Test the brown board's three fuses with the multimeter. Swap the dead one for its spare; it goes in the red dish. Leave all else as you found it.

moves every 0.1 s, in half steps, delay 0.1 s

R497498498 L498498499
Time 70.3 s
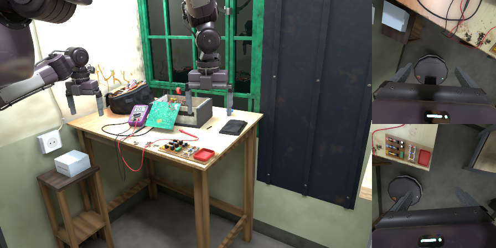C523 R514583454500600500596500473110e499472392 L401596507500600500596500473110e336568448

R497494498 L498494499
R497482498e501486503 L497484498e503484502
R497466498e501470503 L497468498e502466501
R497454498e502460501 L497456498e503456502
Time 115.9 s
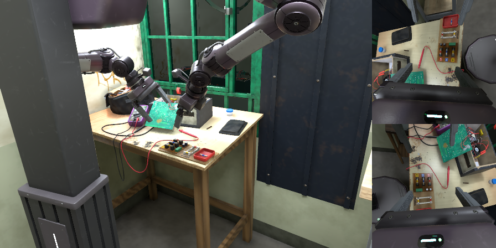C523 R495600495475583550557471577109e559509408 L470600514555584500445536424110e372540465

hold
hold
hold
L498498499
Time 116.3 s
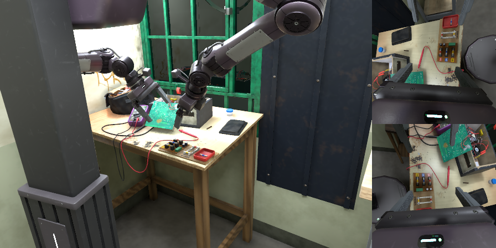C523 R495600495475583550557470577109e559509408 L470600514555584500445536424110e372540465

hold
hold
hold
hold
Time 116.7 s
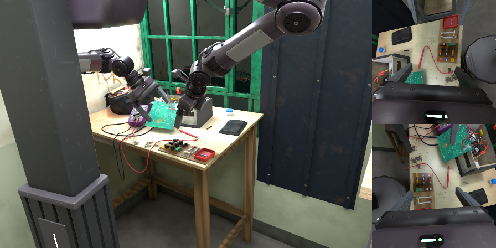C523 R495600495475583550557470577109e559509408 L470599514555584500445536424110e372540465

hold
hold
hold
hold
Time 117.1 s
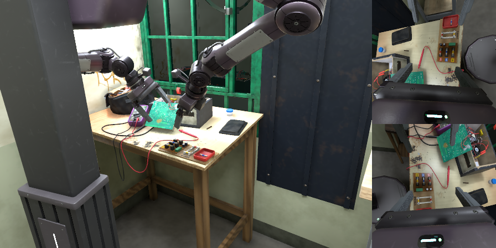C523 R495600495475583550557470577109e559509408 L470599514555584500445536424110e372540465

done
